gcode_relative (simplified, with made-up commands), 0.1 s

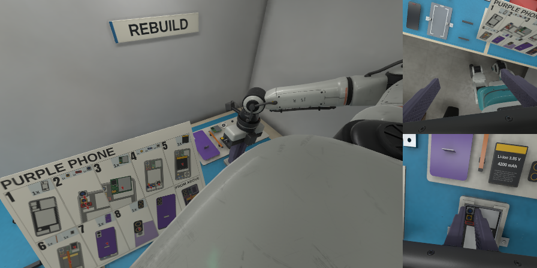R 278 -458 34, 5 10 -99, -39 -92 -11, 18. L 329 176 509, 0 0 -100, 0 -100 0, 128. Base. Head -51 44. Camera 122 -64 562, 45 -56 -69, -78 -63 0

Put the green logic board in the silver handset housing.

T1 G91 G1 X0.0 Y0.0 Z2.5 A0.0 B0.0 C0.0 S29.4
